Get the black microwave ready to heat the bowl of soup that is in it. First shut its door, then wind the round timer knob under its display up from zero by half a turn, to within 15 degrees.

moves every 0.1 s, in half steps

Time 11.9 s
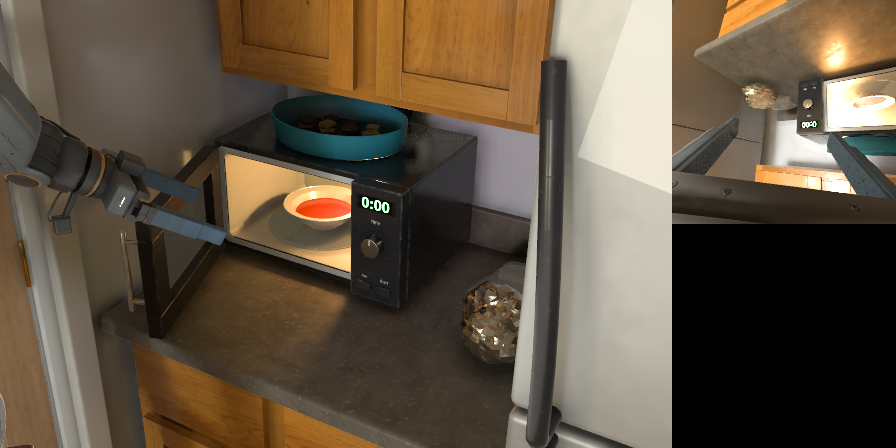C527 R449647539576553538458494591128e395540433

R500500500500500500486
R497500503501502502500
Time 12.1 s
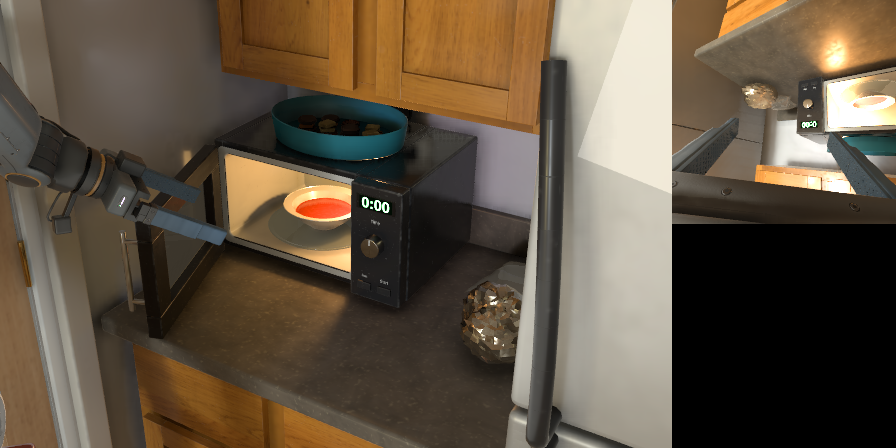C527 R449647539576553538458494591128e395540433

R494500507505504507472
R487498516510506513500
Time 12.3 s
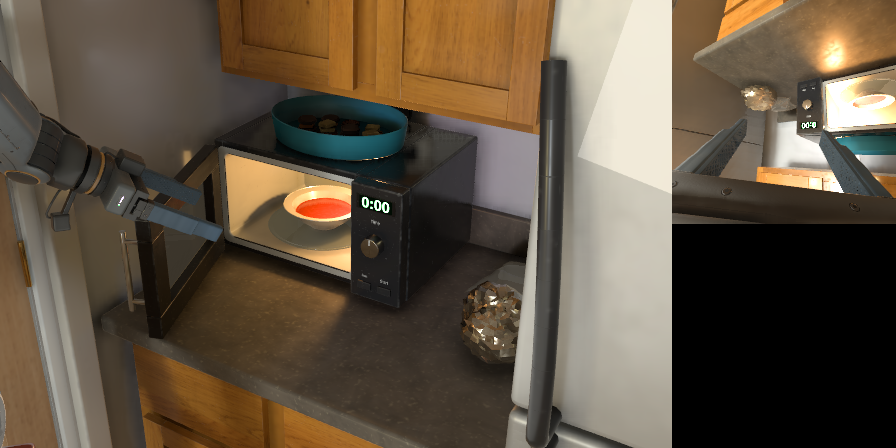C527 R448647540575554538460491591100e395540433

R480496525514510520482
R474496532517514526500
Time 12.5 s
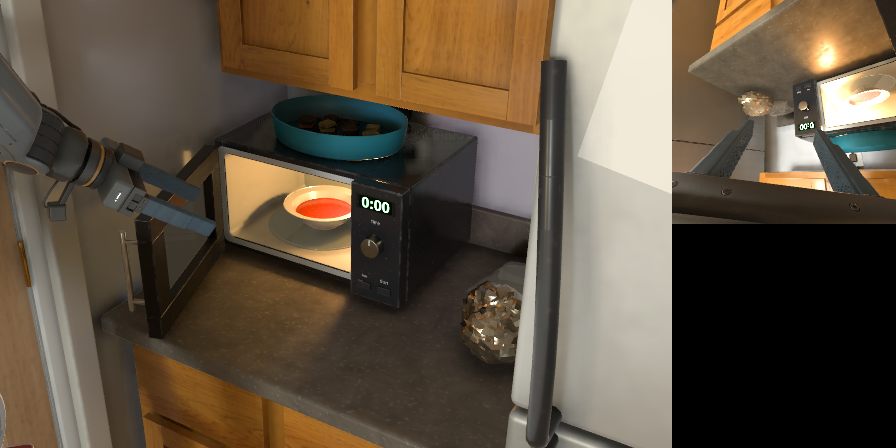C527 R446647543572558538465483592087e395540433

R471498535518516529486
R471498535519518531500
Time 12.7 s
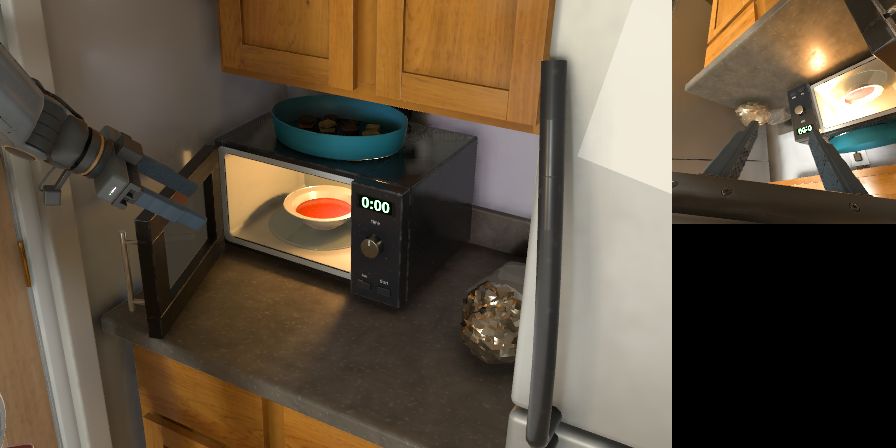C527 R443647547568563538473474593073e395540434

R470498538519518531487
R472498537519516531500
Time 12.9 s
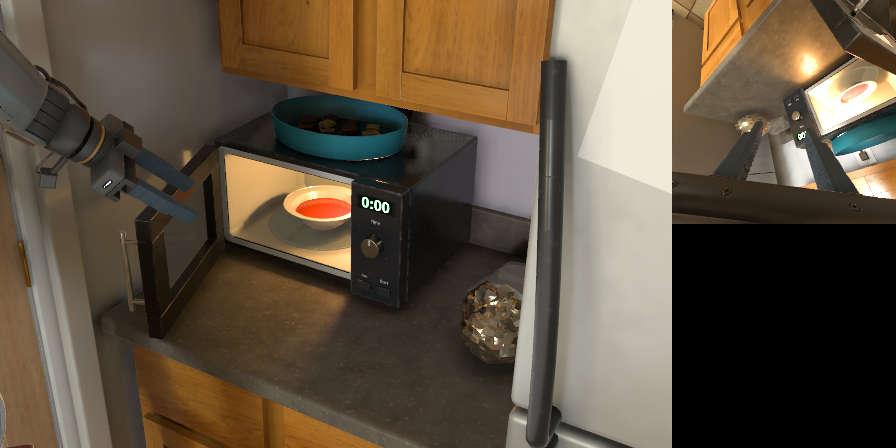C527 R440647551563567538483465592060e395541436

R471498535519516531486
R471498535519518531500
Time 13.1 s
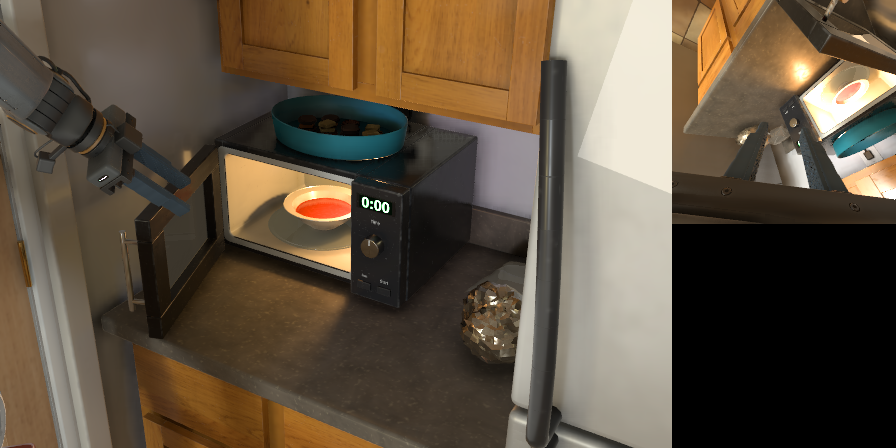C527 R438647554559571539490459591046e395541436

R471500535518518529486
R472500537516518530500
